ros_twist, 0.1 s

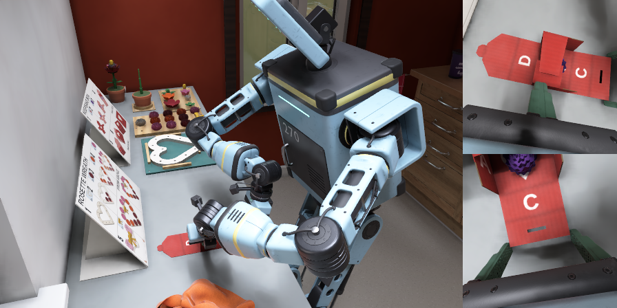R 269 5 17, 25 -3 -97, -14 -99 0, 102. L 436 42 50, -7 -54 -84, -99 14 -1, 0. Base. Camera 702 914 860, -33 -81 -49, -92 39 -2

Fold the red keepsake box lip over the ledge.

right_twist: {linear: {x: 0.006, y: -0.003, z: 0.004}, angular: {x: -0.05, y: 0.10, z: 0.00}}
right_gripper: {position: 0.094}
left_twist: {linear: {x: 0.000, y: 0.000, z: 0.000}, angular: {x: 0.00, y: 0.00, z: 0.00}}
left_gripper: {position: 0.000}
cmd_vel: {linear: {x: 0.000, y: 0.000}, angular: {z: 0.00}}
